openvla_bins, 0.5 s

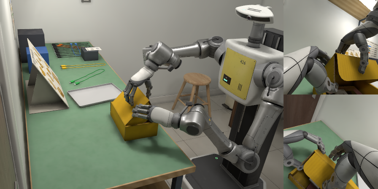R -10 24 1201, -5 89 46, -85 21 -49, 71, tips 11 6 134, 25 93 136, 7 94 135, -11 94 131. L 5 79 1168, -62 7 78, 75 35 56, 57, tips 13 -16 133, 26 -86 135, 7 -90 135, -10 -93 131. Base. Camera 1510, 7 -89 -44

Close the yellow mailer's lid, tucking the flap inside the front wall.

123 133 128 132 131 122 138 128 130 128 128 128 128 128 128 128 128 128 128 128 128 128 128 128 128 103 128 128 128 128 128 128 128 128 128 128 128 128 128 128 128
